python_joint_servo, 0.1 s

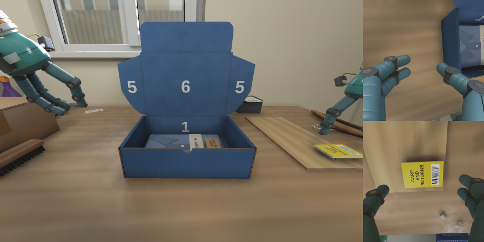R joints 66 73 -42 77 -99 89 -75, 541 -447 841, 1 0 -100, 2 -100 0, 109, tips 0 -64 146, 12 62 147, -12 63 147. L joints 69 84 -47 113 -93 62 -49, 524 263 915, 35 -29 -89, -15 -96 25, 41, tips 0 29 146, 12 -28 146, -12 -28 147. Torso joints 432. Base. Head 0 22. Camera 196 0 1005, 93 0 -38, 0 -100 0
right.servo_j([1.145, 1.276, -0.728, 1.342, -1.727, 1.562, -1.305])
right.gripper.move(0.109)
right.move_thumb(0.000, -0.064, 0.146)
right.move_index(0.012, 0.062, 0.147)
right.move_middle(-0.012, 0.063, 0.147)
left.servo_j([1.196, 1.468, -0.815, 1.974, -1.627, 1.086, -0.855])
left.gripper.move(0.041)
left.move_thumb(0.000, 0.029, 0.146)
left.move_index(0.012, -0.028, 0.146)
left.move_middle(-0.012, -0.028, 0.147)
torso.move(0.432)
base.move(0.000, 0.000, 0.000)
head.move(0.000, 0.386)

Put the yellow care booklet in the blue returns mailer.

right.servo_j([1.119, 1.245, -0.745, 1.313, -1.749, 1.514, -1.317])
right.gripper.move(0.110)
right.move_index(0.012, 0.063, 0.146)
left.move_thumb(0.000, 0.030, 0.146)
left.move_middle(-0.012, -0.028, 0.146)
